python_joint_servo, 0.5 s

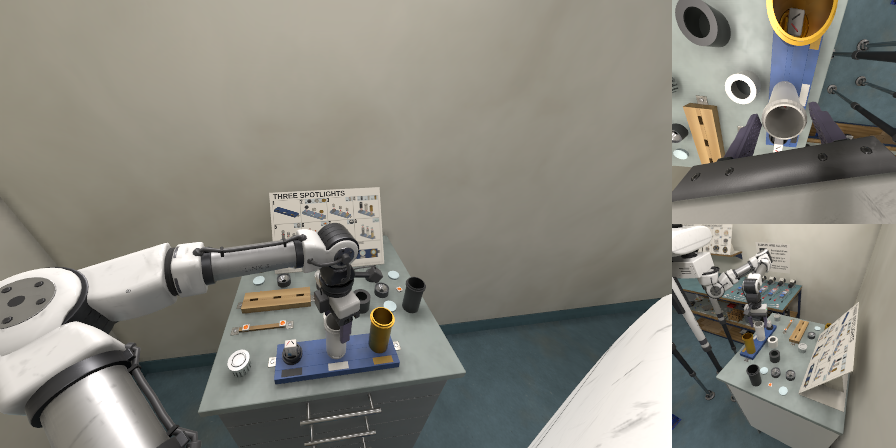R joints -33 108 82 130 -109 -85 -6, 534 -205 1022, 0 0 -100, -100 3 0, 67. Torso joints 670. Base. Camera 249 -44 1485, 75 -42 -51, -49 -87 0
arm.servo_j([-0.576, 1.888, 1.426, 2.264, -1.901, -1.475, -0.099])
arm.gripper.move(0.067)
torso.move(0.670)
base.move(0.000, 0.000, 0.000)

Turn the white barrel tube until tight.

arm.servo_j([-0.574, 1.890, 1.430, 2.264, -1.900, -1.473, -1.188])
torso.move(0.671)
